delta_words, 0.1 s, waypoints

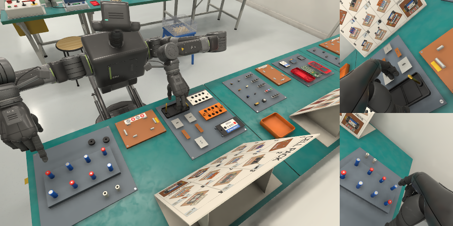R -363 491 294, 0 100 0, 51 0 -86, 72, tips 15 -12 123, 15 106 124, 6 44 75, -10 41 66, -22 39 60. L 50 590 579, 0 100 0, -51 0 86, 69, tips 15 -5 124, 24 -89 125, 6 -89 125, -10 -41 66, -21 -39 59. Base. Camera 639, 4 75 66, 100 -5 0

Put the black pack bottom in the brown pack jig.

R right 0 tipaway 0 close 1t500500500i501500500m500500501r500499501l500500500 L right 2 down 3 tipaway 0 open 1t500500500i500500500m500500500r500500500l500500500 B500500500
